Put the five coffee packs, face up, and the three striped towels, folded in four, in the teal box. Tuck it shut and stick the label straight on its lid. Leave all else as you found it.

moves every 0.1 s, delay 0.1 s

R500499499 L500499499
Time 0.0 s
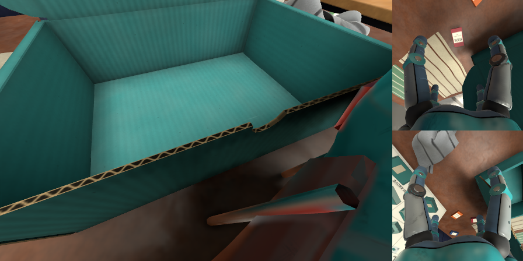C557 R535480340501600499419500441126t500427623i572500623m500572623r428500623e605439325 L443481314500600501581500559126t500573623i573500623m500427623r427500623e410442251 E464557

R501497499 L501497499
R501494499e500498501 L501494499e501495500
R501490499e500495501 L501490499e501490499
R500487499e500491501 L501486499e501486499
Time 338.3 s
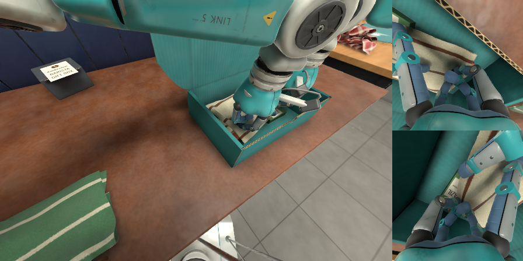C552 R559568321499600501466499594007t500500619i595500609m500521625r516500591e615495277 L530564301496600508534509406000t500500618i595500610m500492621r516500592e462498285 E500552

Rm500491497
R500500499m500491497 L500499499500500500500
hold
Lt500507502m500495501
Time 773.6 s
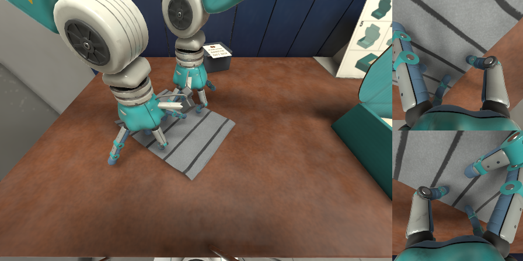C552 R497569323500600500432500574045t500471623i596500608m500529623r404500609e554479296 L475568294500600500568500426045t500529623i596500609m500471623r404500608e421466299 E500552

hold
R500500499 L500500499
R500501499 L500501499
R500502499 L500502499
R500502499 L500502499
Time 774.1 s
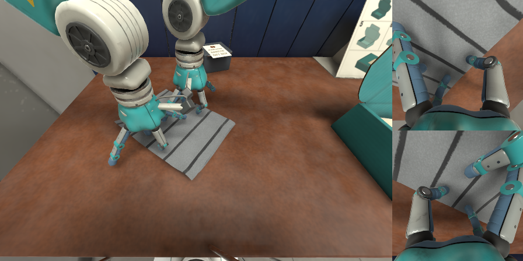C552 R497570323500600500432500574045t500471623i596500608m500529623r404500609e554479296 L475569294500600500568500427045t500529623i596500609m500471623r404500608e421467299 E500552

R500502499 L500501499
R500502500 L499501500
R500502500 L499502500
R500501499 L500502499
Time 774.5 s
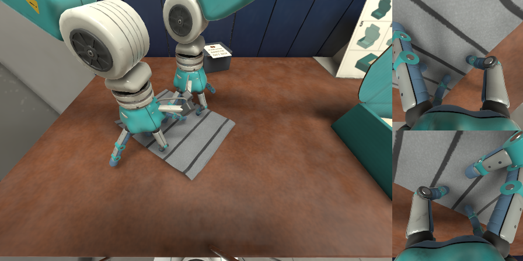C552 R497571323500600500432500574045t500471623i596500608m500529623r404500609e554481295 L475570294500600500568500427045t500529623i596500609m500471623r404500608e421468299 E500552

R500501499 L500501499
R500502499 L500502499
R500503499
Rm500499500
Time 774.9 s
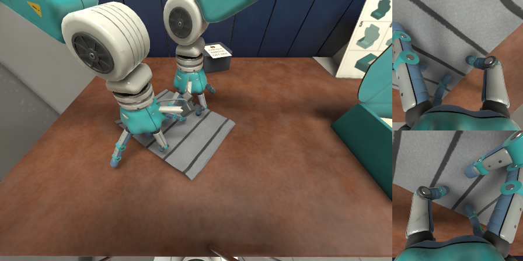C552 R496571323500600500432500574045t500470623i596500608m500529623r404500609e553481295 L475570294500600500568500426045t500529623i596500609m500470623r404500608e421468299 E500552

Rt500504499i499500501m500494499r501500501
Rt500508498i497500503m500489497r505500504 Lm500501501
Rt500510497i495500504m500486495
Rt500507498i495500504m500491497r505500504 Lt500501501
Rt500502500i495500504m500498500r505500504
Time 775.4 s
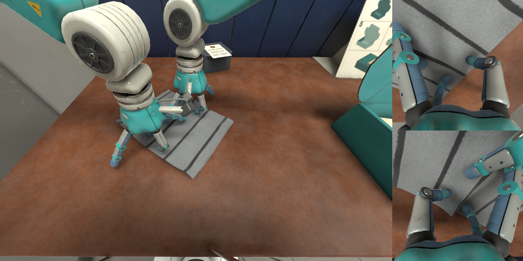C552 R497572323500600500432500574024t500479620i592500612m500517619r408500612e553482295 L475570294500600500568500427045t500529623i596500609m500471623r404500608e421468299 E500552

Rt500499502i495500504m500502502r505500504 Lt500501501
Rt500499502i494500504r506500504 Lt500497500m500504500
Rt500505499m500494498 Lt500495500m500505500
R500502500t500511496i495500503m500485493r504500503 L499501499t500495500m500505500
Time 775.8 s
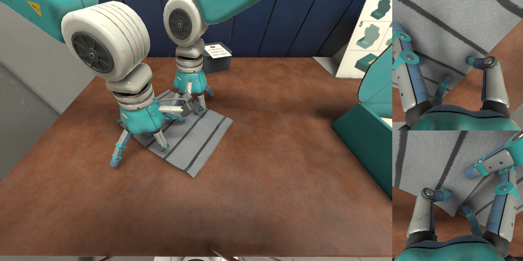C552 R497572323500600500432500574024t500480621i586500616m500517620r415500617e553481295 L475570294500600500568500427040t500526623i596500609m500473623r404500608e421468299 E500552

Rt500511495i494500503m500484492r505500503 Lt500495500m500505500
Rt500508497i494500503m500488495r505500503 Lt500495500m500505500
Rt500506499i494500503r503500502 Lt500495500m500505500
R501500499r503500501 L500501499t500496500m500504500
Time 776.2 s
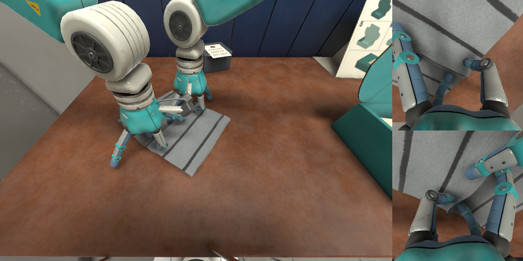C552 R496572323500600500432500574002t500490618i581500619m500505615r419500620e553482295 L475570294500600500568500427029t500520623i596500609m500478623r404500608e421468299 E500552

R501501499t500506498m500493497 Lt500496500m500505500
R500502500t500507497i496500502m500491496 Lt500496500
Rt500508497m500490495r503500501 L499502500t500496500m500504500
Rt500509497m500489495 Lt500496500m500504500
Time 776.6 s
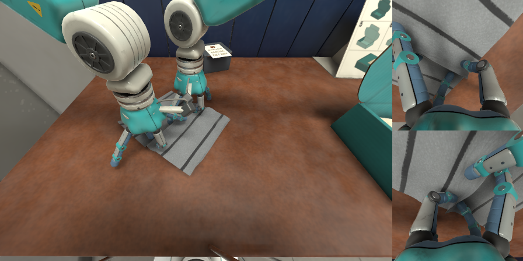C552 R496572323500600500432500574002t500491619i580500619m500506617r422500621e553482295 L475570294500600500568500426020t500515623i596500609m500482623r404500608e421468299 E500552

Ri496500502 L499501499t500496500m500504500
Rt500509496m500488494 Lt500496500m500504500
R500502500m500487493 Lt500496500m500504500
Rt500509495i497500502 L499502499t500496500m500504500
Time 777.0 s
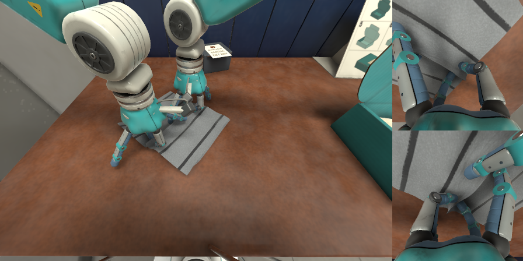C552 R496572323500600500432500574001t500492620i578500620m500506618r424500621e553482295 L475570294500600500568500426012t500510623i596500609m500485623r404500608e421468299 E500552

R501502499t500509495 Lt500496500m500504500
R501501499 Lt500496500m500502500
Lt500496500m500499500
L499501499t500498498m500505498
Lt500492495i498500502m500514493r502500502
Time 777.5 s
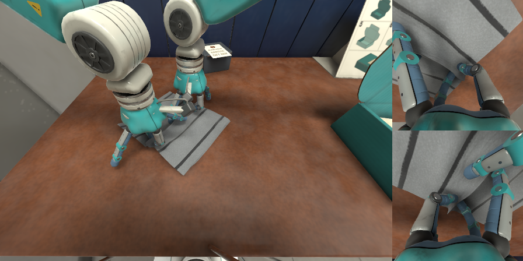C552 R496572323500600500432500574001t500492620i577500621m500506619r424500621e554482295 L475570294500600500568500426008t500507623i596500609m500486623r404500608e421468299 E500552

R501502500 Lt500487491i495500504m500522487r504500504
L499501500t500487492i493500505m500521487r505500504
R501502499 Li494500504r505500504
Li495500504r505500504
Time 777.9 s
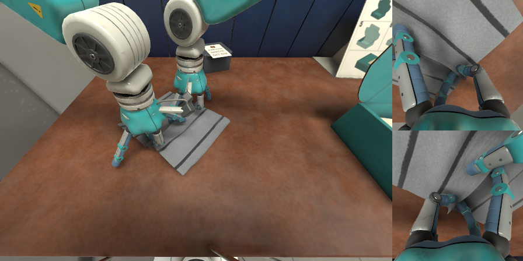C552 R496572323500600500432500574001t500492620i577500621m500506619r424500621e554482295 L475570294500600500568500426000t500504621i590500613m500491621r408500612e421469299 E500552

L499501500i494500504r505500504
Lr506500504
Li494500504r506500504
L499502500i494500503r505500503
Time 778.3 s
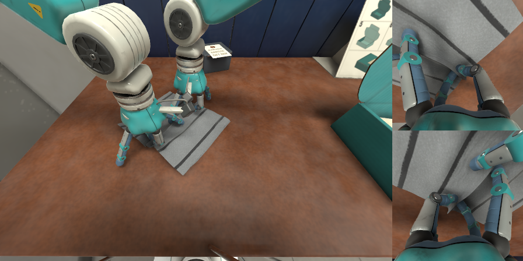C552 R496572323500600500432500574001t500492620i577500621m500506619r424500621e554482295 L475570294500600500568500426000t500504621i584500618m500491621r414500617e421469299 E500552

Lr505500503
L499501500
Li496500502r503500502
R501501499 Lr502500501
hold
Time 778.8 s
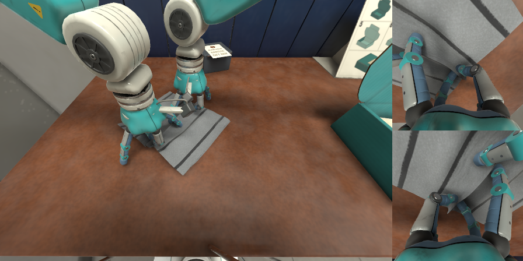C552 R496572323500600500432500574001t500492620i577500621m500506619r424500621e554481295 L475570294500600500568500426000t500504621i577500621m500491621r421500621e421469299 E500552

hold
R500502499 Lr501500500
hold
Lr502500501
Lr503500501
hold
L499502500
hold
hold
L499501500
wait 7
R501497499 L499498500
R501492499 L499493499
R500486500m500486491 L500486499
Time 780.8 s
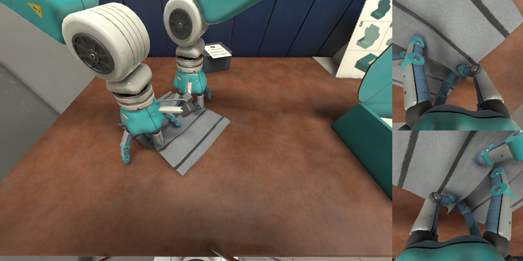C552 R497571323500600500432500574001t500492620i576500622m500506619r424500621e554480295 L475570294500600500568500427000t500504621i576500622m500491621r425500622e421468299 E500552

R500480499t500510495 L501480499
R500476498501499499500 L501477499
R500474499t500510494 L500475500
R500473499500500500500t500510494m500485490 L500474499
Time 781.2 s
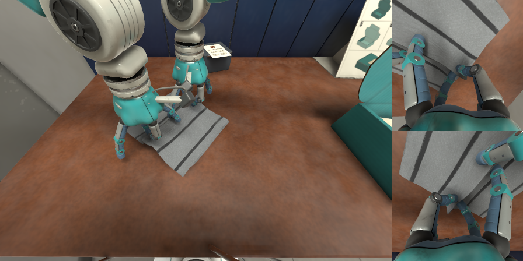C552 R497563323501600501432500573001t500492620i576500622m500506620r424500621e556474297 L475561294500600500568500427000t500504621i576500622m500491621r425500622e419461298 E500552

R501474498 L501474499
R503474497500501500500e507479502 L502474498
R504474496500502500500 L503474498500501500500
R505474496500502500500 L505475498500502500500
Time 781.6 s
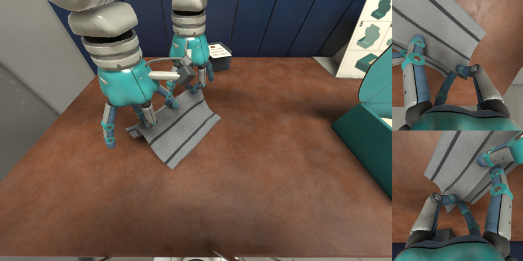C552 R497552322500600501433500574001t500492620i576500622m500506620r424500621e560466298 L476551294500600500568500426000t500504621i576500622m500491621r425500622e417453297 E500552

R507475494499502500500 L505476497499503500500
R509475494499503500500 L506475496499503500500
R510476493500504500500 L507476496500503500500e503483497
R511477493500504500500 L508477496500504500500e504484497
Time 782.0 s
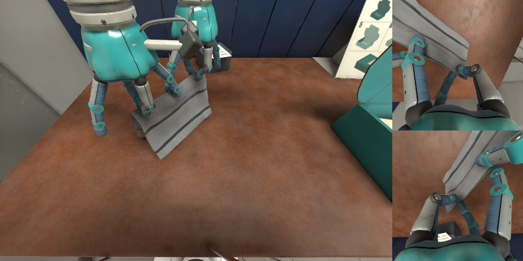C552 R501541320500600500436500577001t500492620i576500622m500506620r424500621e566459298 L478540292500600499565500424000t500504621i576500622m500491621r425500622e418446296 E500552

R512478492500504500500 L509477496500504500500e505486497
R513479491500504500500 L510478496500504500500
R515480491500504500500 L511480495500505500500
R517481491500505500500 L512482495500505500500
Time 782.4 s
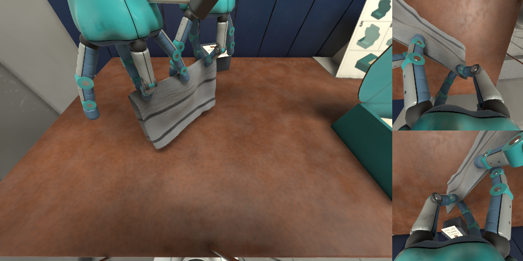C552 R506532317500600500441500580001t500492621i576500622m500506620r424500621e573451298 L482531291500600500560500420000t500504621i576500622m500491621r425500622e420440295 E500552

R518482491500505500500e516484496 L513483496500505500500
R518484491499505499500e517484495 L515484496500505500500
R519485490499505500500 L515485496500505500500
R520486490500505500500 L516486495500505500500
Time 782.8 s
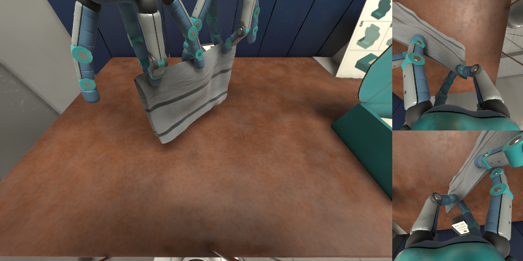C552 R514525314501600500447500585000t500492621i576500622m500506619r424500621e582445295 L488524289500600500553500415000t500504621i576500622m500491621r425500622e425437295 E500552

R520487490500505500500 L517486495500505500500
R520488490500505500500 L517487495500505500500
R521488490500505500500 L518489496500505500500
R522489490500505500500 L518490496500505500500
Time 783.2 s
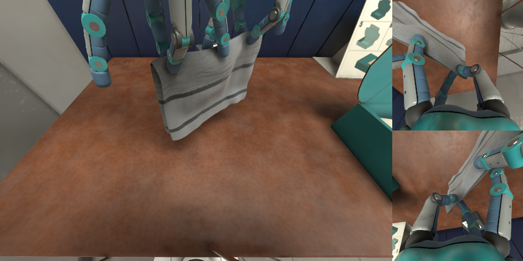C552 R523520310500600500454500589000t500492621i576500622m500506619r424500621e591440292 L496518288500600500546500411000t500504621i576500622m500491621r425500622e431435294 E500552

R523491490500505500500 L519491496500505500500
R522492490499505499500 L519492495500505500500
R522493490499506499500 L519493495500505500500
R523494489500506500500e521492487 L519493496500506499500
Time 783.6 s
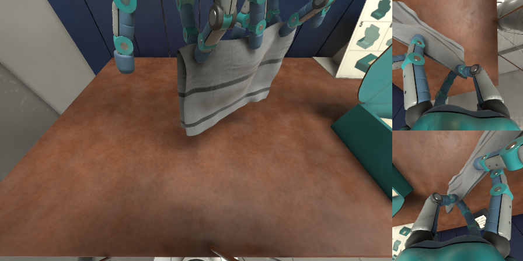C552 R533516306501600500461500592000t500492621i576500622m500506619r424500621e601438287 L504515286499600499539500408000t500504621i576500622m500491621r425500622e438435294 E500552

R523494489500505500500 L519494496500506499500
R520495491500504500500 L517496495501505500500
R517497493500504500500 L514498496501504500500
R513498494500503500500 L511498498
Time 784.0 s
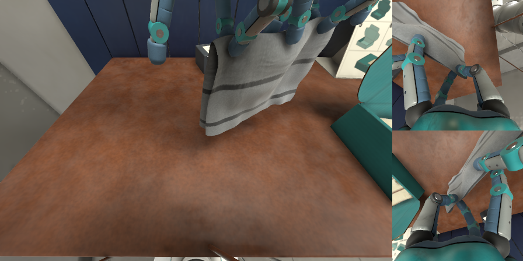C552 R543514302500600500468500595000t500492621i576500622m500506619r424500621e609436282 L512514284499600500531500405000t500504621i576500622m500491621r425500622e445436293 E500552

R509498495500502500500 L507498498500502500500e507499498
L503498498e505498498
R501499499 Le502499499
hold
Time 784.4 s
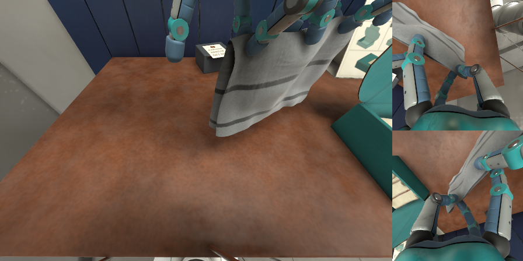C552 R546514300500600500470500596000t500492621i576500622m500506619r424500621e612435280 L514513284499600500529500404000t500504621i576500622m500491621r425500622e447435293 E500552

hold
Lr503500501
Lr506500502
L500499499r510500503
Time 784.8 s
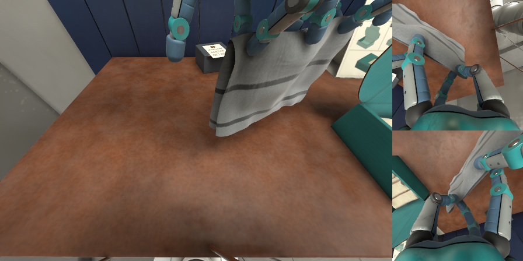C552 R546514301500600500470500596000t500492621i576500622m500506619r424500621e612435280 L514513284499600500529500404000t500504621i576500622m500491621r426500622e447435293 E500552

Lr510500503
Lr510500503
Lr510500502
Lr510500502
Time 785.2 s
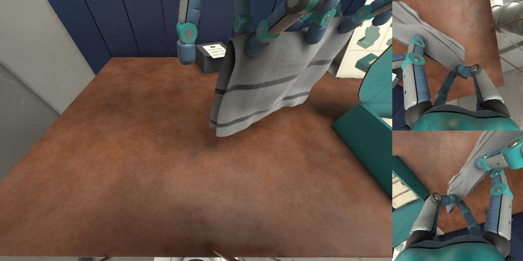C552 R546514301500600500470500596000t500492621i576500622m500506619r424500621e612435280 L514513284500600500529500404000t500504621i576500622m500491621r438500626e447435293 E500552

Lr510500502
Lr510500501
Lr509500501
Lr507500500
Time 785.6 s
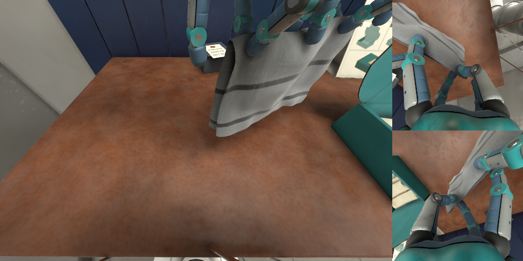C552 R546514301501600500470500596000t500492621i576500622m500506619r424500621e612435280 L514513284500600500529500404000t500504621i576500622m500491621r450500628e447435293 E500552

Lr505500500
Rr504500501 Lr504500499
Rr507500503 Lr503500499
Rr510500504 Lr503500499
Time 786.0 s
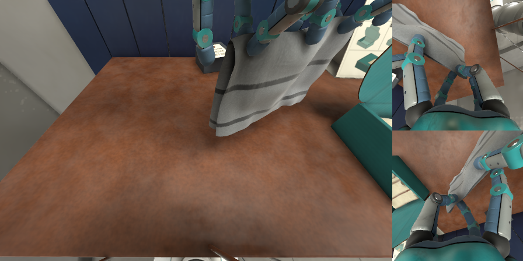C552 R546514301501600500470500596000t500492621i576500622m500506619r426500622e612435280 L514513284500600500529500404000t500504621i576500622m500491621r456500627e447435293 E500552

Rr510500503 Lr503500499
Rr510500503 Lr504500499
Rr510500502
Rr510500502 Lr503500499
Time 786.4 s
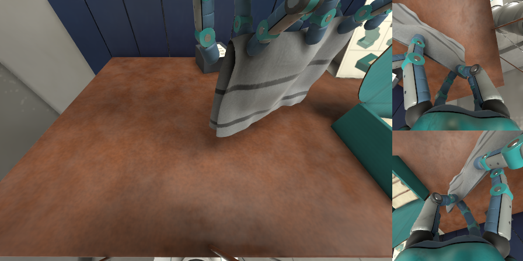C552 R546514301500600500470500596000t500492621i576500622m500506619r437500626e612435280 L514513284500600500529500404000t500504621i576500622m500491621r460500626e447435293 E500552

Rr510500502 Lr503500499
Rr510500501 Lr503500499
Rr509500501 Lr503500499
Lr503500499
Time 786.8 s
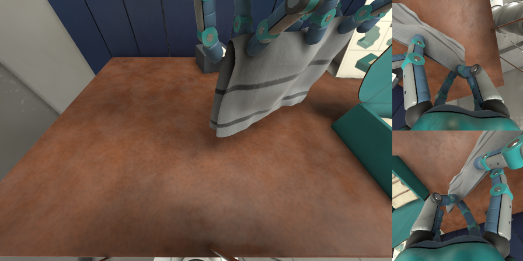C552 R546514301500600500470500596000t500492621i576500622m500506619r449500628e612435280 L514513284500600500529500404000t500504621i576500622m500491621r463500625e447435293 E500552

Rr505500500 Lr503500499
Lr502500499
B499500500
Rr502500499 B492500500
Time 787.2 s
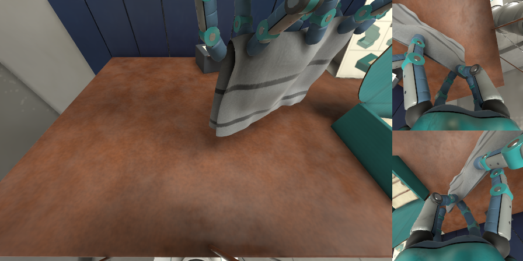C552 R546514301500600500470500596000t500492621i576500622m500506619r455500628e612435280 L514513284500600500529500404000t500504621i576500622m500491621r466500624e447435292 E500552

Rr502500499 B478500500
Rr502500499 L500498496500500500500 B465500501
Rr503500499 B454500502
Rr503500499 B447499503
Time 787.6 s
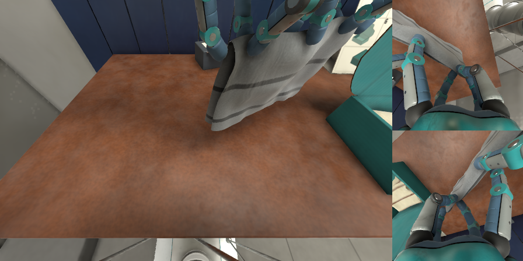C552 R546514300500600500470500596000t500492620i576500622m500506619r458500627e612435277 L514513284500600500529500404000t500504621i576500622m500491621r467500624e447435289 E500552

Rr503500499 B445499503
R500499500r503500499 L500499500 B447500502
Rr503500499 B453500501
Rr503500499 B465500501
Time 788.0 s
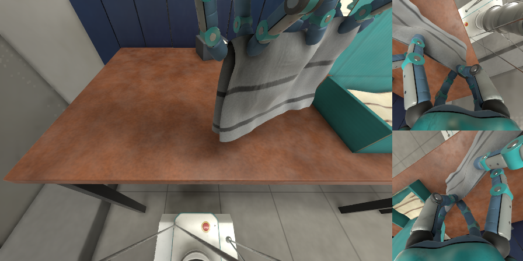C552 R546514301501600500470500596000t500492620i576500622m500506619r461500626e612435278 L514513284500600500529500404000t500504621i576500622m500491621r467500624e447435291 E500552

Rr503500499 B479500501
Rr503500499 B492500500
Rr503500499 B498500495
Rr503500499 B500500487
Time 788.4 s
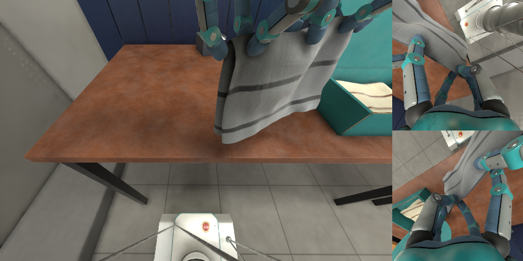C552 R546514300501600500470500596000t500492621i576500622m500506619r464500624e612435280 L515513284500600500529500404000t500504621i576500622m500491621r467500624e447435293 E500552

B501500477
R501498497 L501498497 B501499468
B501498461
B501497456
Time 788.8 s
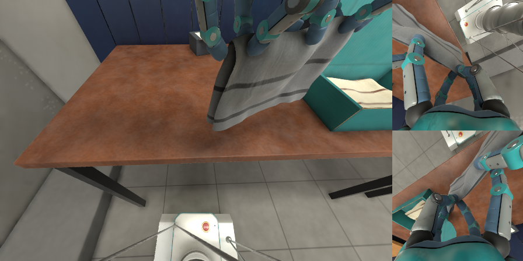C552 R546514300501600500470500596000t500492621i576500622m500506619r466500624e613435278 L515513284500600500529500404000t500504621i576500622m500491621r467500624e448435294 E500552

R500499500500501500500 B500496451
B500494446
B501492441
R501499500 L501499500 B501490438
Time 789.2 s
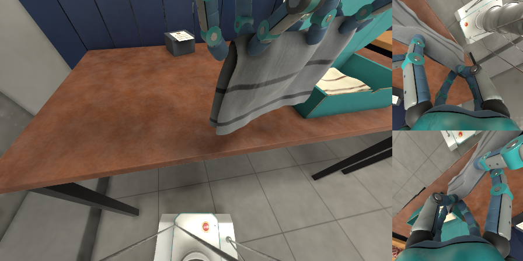C552 R546514300501600500471500596000t500492621i576500622m500506619r466500624e613435278 L515513284500600500529500404000t500504621i576500622m500491621r467500624e449435294 E500552

B500488434
B500486429
B501483426
R501499500 B502481422
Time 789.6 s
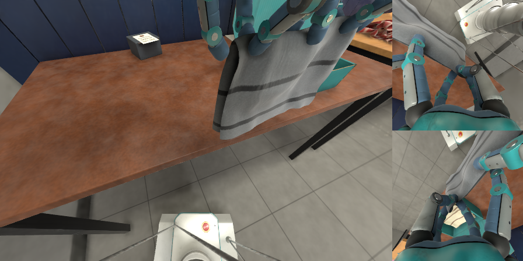C552 R546514300501600500471500596000t500492621i576500622m500506619r466500624e614435277 L515513284500600500529500404000t500504621i576500622m500491621r467500624e449435295 E500552

L501499500 B504479420
B504476422
B505473431
B504470431
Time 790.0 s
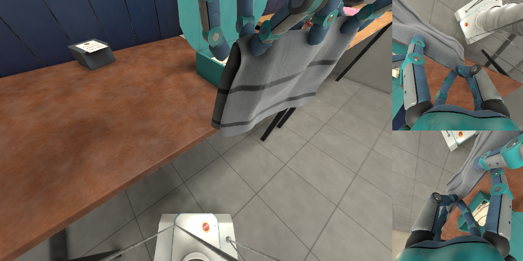C552 R547514300500600500471500596000t500492621i576500622m500506619r467500624e614435276 L515513284499600500529500404000t500504621i576500622m500491621r467500624e450435295 E500552

B504468433
B503465435
B504462440
B503460446
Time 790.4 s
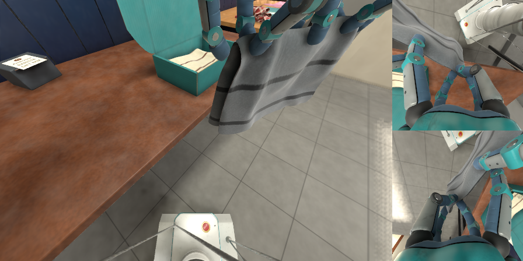C552 R547514300500600500471500596000t500492621i576500622m500506619r467500624e614435277 L515513284499600500529500404000t500504621i576500622m500491621r467500624e449435295 E500552

B502457449
B502455453
B502452460
B501450465
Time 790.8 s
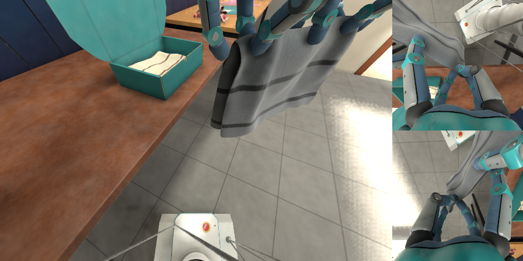C552 R547514300500600500471500596000t500492621i576500622m500506619r467500624e613435278 L515513284499600500529500404000t500504621i576500622m500491621r467500624e449435294 E500552

B500448470
B500446477
B499444484
B499442490
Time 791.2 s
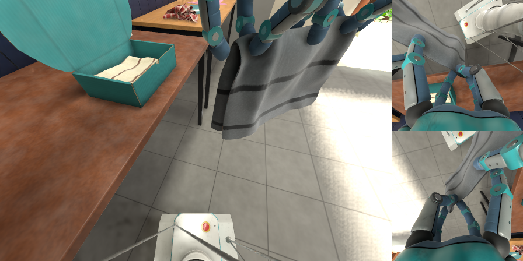C552 R547514300500600500471500596000t500492621i576500622m500506619r467500624e612435280 L515513284499600500529500404000t500504621i576500622m500491621r467500624e448435293 E500552

B498442491
B497440500
B497440506
B497440501
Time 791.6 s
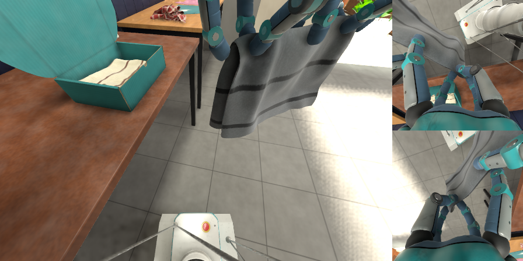C552 R546514300500600500471500596000t500492621i576500622m500506619r467500624e612435279 L515513284499600500529500404000t500504621i576500622m500491621r467500624e448435293 E500552

B502440511
R501499500500499500500 B509440527
R499500502 B516440548
R498500502 L498500502 B522442567
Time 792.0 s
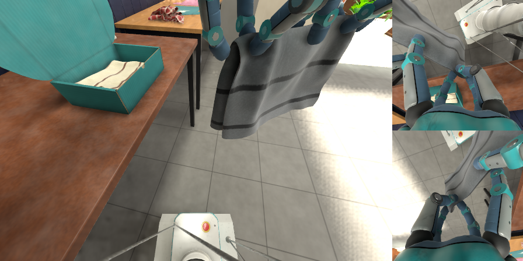C552 R547514301500600500470500596000t500492621i576500622m500506619r467500624e611436283 L515513284499600500529500404000t500504621i576500622m500491621r467500624e446435294 E500552

R498499501 L498499501 B528444580
B533447588
R499499501 B536451595
L499500501500499500500 B539454602
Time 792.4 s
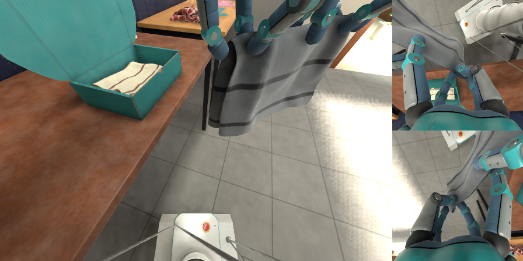C552 R546514301501600500470500596000t500492621i576500622m500506619r467500624e610436285 L515513284499600500529500404000t500504621i576500622m500491621r467500624e445435294 E500552

B542458605
R499499500 B544462605
B544466604
L499499500 B543470603
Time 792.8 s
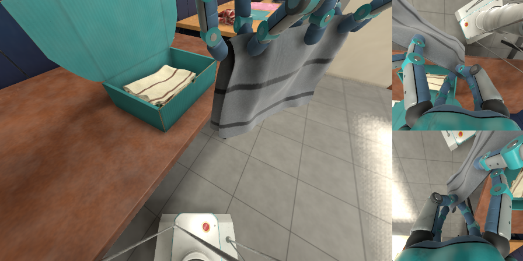C552 R546514301501600500470500596000t500492621i576500622m500506619r467500624e609436286 L515513284499600500530500405000t500504621i576500622m500491621r467500624e445435293 E500552

B542473597
B539477590
B535480584
B531482575
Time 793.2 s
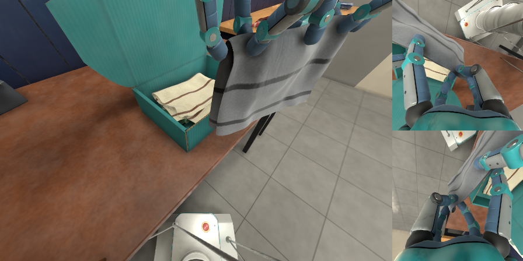C552 R546514301501600500470500596000t500492621i576500622m500506619r467500624e610436284 L514513284500600500530500405000t500504621i576500622m500491621r467500624e445435293 E500552

L500498498 B525484565
R500498498 B518486554
B511487543
hold
